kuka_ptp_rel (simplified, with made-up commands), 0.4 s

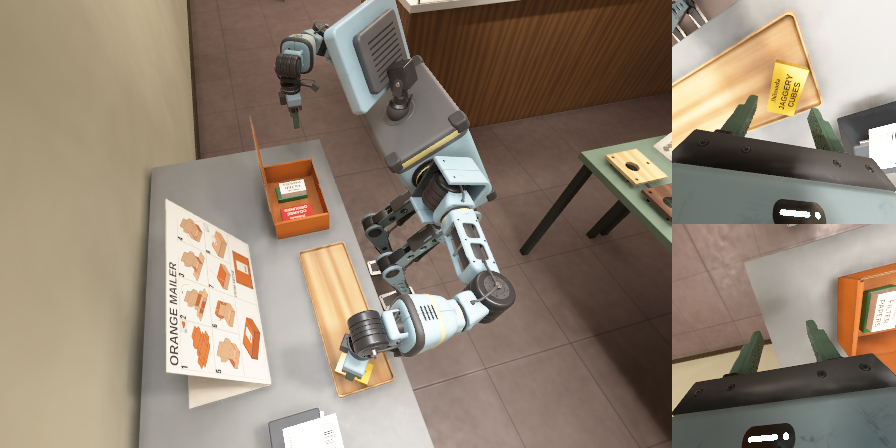R joints 153 59 -98 120 113 -98 62, 418 -266 163, -1 1 -100, 0 100 1, 60. L joints 138 87 -95 86 93 -98 -36, 439 603 83, 5 -5 -100, 60 80 -1, 71. Torso joints 323. Base. Camera 561 852 1000, -16 -58 -80, -97 26 1

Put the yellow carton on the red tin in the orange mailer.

L: PTP_REL {A1 -4.62, A2 0.94, A3 -1.82, A4 1.03, A5 -0.07, A6 6.92, A7 -0.32}
